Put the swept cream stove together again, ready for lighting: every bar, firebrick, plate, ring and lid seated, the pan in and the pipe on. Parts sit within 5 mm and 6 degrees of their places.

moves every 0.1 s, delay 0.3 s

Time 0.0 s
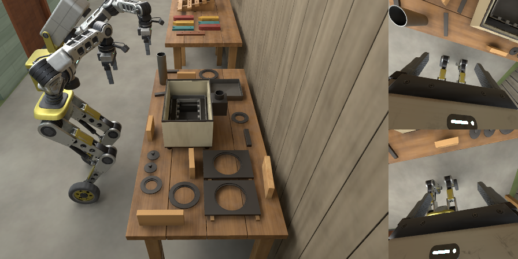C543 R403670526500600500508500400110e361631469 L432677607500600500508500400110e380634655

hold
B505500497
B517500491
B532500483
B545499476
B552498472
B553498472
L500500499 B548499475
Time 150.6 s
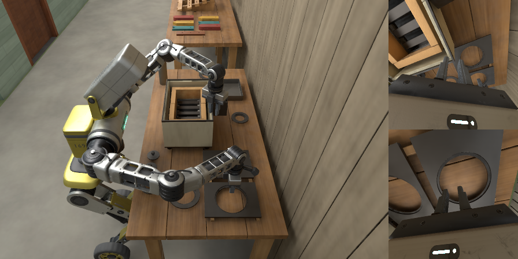C543 R538753435500600499500499400022e481690394 L522707501499600500576500435023e468652547

R500502513 L519533488500528500500
L518544488500527500500
L515553490500524500500
L512558493500520499500
L509557495500513499500e509528490
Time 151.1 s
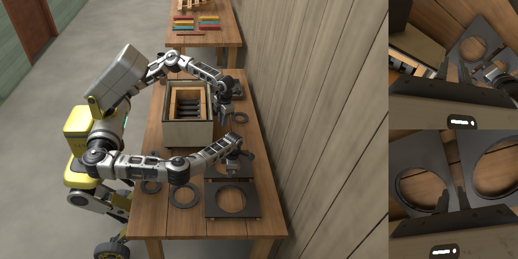C543 R537755451499600499498499400022e483691405 L532721495499600500532500405023e476664538

Re501497501 L505551497500507500500
L502538498500504500500
L501525500
L500512500
R500500500 L500504500
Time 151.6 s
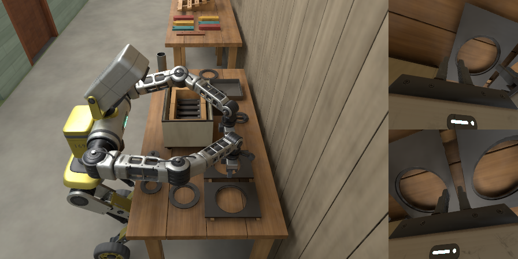C543 R537755451499600499498499400022e483690405 L537751492499600500505500400023e481679533

hold
hold
R500507502 L500506500
R500513503501500499500 L500512499
R500514502 L500514499500500499500
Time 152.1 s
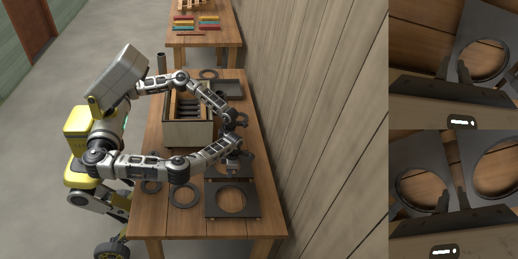C543 R537755451499600499498499400022e483691405 L537755492500600500504500400023e481681533

R500511501 L500511500
R500507501 L499507501
L500503500
hold
R500501500500500500478 L500500500500500500477
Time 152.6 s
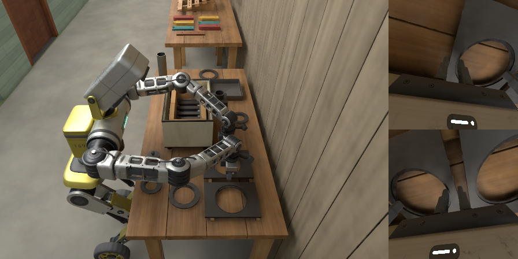C543 R537761452500600500498500400022e483694405 L537761491501600500505500400023e481684533

hold
hold
hold
hold
hold
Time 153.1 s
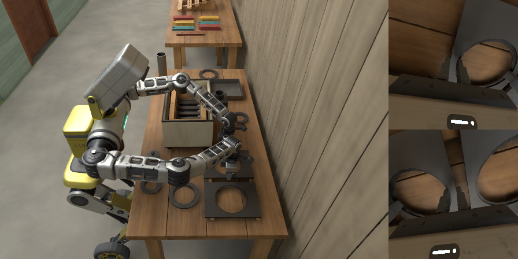C543 R537761452500600500499500400017e483694405 L537761491501600500503500400017e481684533

hold
hold
L501500500
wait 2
R501498500 L501497500
R501494500 L501493500
R501486500 L501486500
R500476500 L500476500
R500462500 L500462500
R500450500 L500450500500497500500
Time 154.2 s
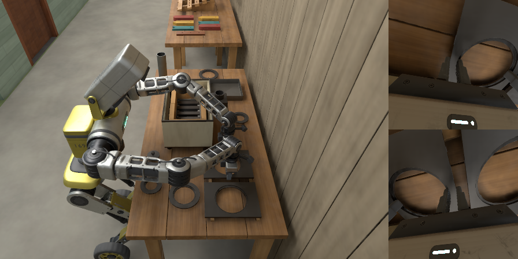C543 R537759452500600500500500400017e483693405 L537759491500600500503500400017e481683533

R500446500 L500446500
R500448500 L500448500
R500450500 L500450500
R499449500 L499449500
R498449501 L499449501
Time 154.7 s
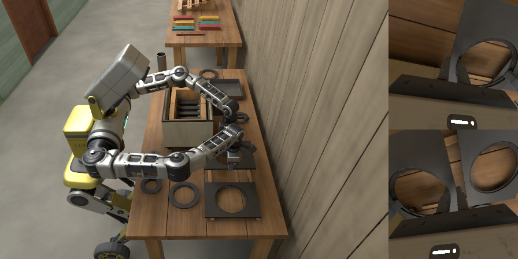C543 R537739452500600500500500400017e483681404 L537739491500600501503501400017e479672534

R497451504 L497451504e492478497
R492455511 L492455511e488476507
R485460519 L485460519
R478471528500503499500 L478471529500497499500
R474482534 L474482534
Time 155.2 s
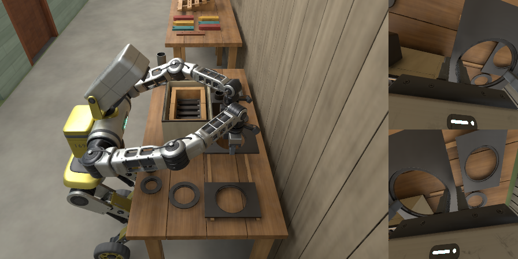C543 R536711454500600500500500400017e481670409 L535711493500600500503500400017e475660534

R472489537500502499500 L472489537500498499500
R471492537 L472492538
R471493537 L471493537e474496541
R471494537e495492520 L471494537e472498539
R471494537500502499500e494491522 L471494537499497499500e471500537
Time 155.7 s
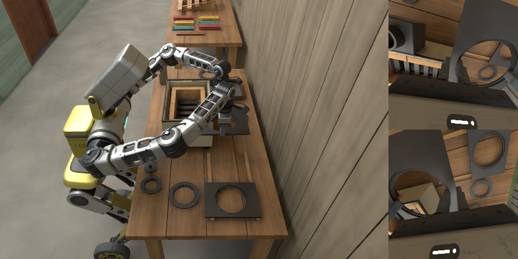C543 R522702472502600500500500400017e479664416 L522702512502600500503500400017e464654556

R471494537e494493523 L471494538e469504536
R471495537e493495526 L471495537e469507533
R471496537500503500500e492496528 L472496537e469510531
R472497537e491497529 L472497537500498499500e468514529
R472499537500503499500e489497529 L472499537e467517528
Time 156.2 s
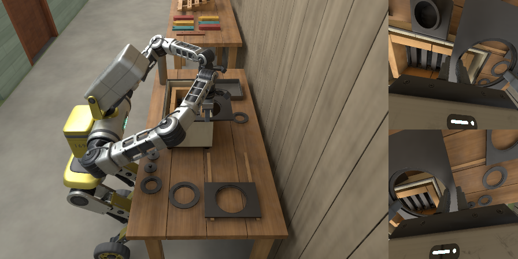C543 R508701490503600500500500400017e476661428 L507701530503600500503499400017e448655576

R472504536e489500528 L472504536e468522525
R475509533e490503526 L475509533e471525521
R483514522e495506516 L483514522e479520515
R491515510e500507506 L491515510e488513508
R497509502e501504501 L497509502e495506503
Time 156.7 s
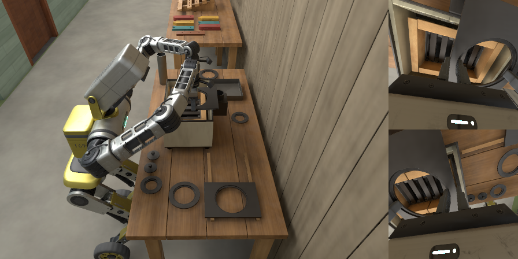C543 R491704512503600499499500400017e471661444 L491703552504600500503499400017e431666591

Le499501501
L500497500
L500497500500497499500
hold
hold
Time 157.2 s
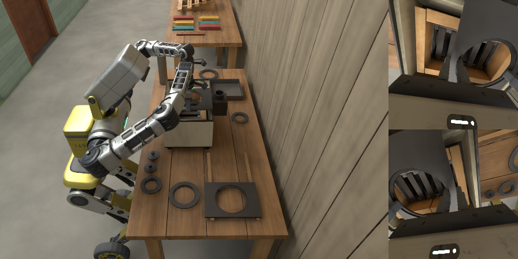C543 R489709515503600500499500400017e471663445 L489709555503600500503499400017e428670593

L500496499501497500500
hold
L499496500500497500500
R499496499 L499497500
R499496499500503499500
